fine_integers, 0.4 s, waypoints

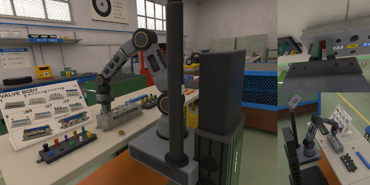R 446 111 944, 1 0 -100, 2 -100 0, 15. Base. Camera -321 617 1262, 67 -70 -24, -73 -68 -7
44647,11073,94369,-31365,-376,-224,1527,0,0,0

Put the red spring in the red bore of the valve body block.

44666,11102,94010,-31365,-372,-144,2527,0,-1,0
